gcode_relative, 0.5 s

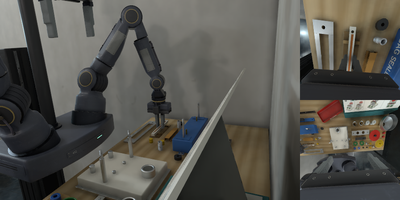R 360 -182 478, 0 0 -100, 0 -100 0, 110. L 326 348 29, 0 0 -100, 100 2 0, 15. Base. Camera 764 -595 445, -44 86 -26, 90 44 -7

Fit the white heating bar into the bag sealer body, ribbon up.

T2 G91 G1 X13.3 Y-2.7 Z25.6 A0.0 B0.0 C0.0 S9.1
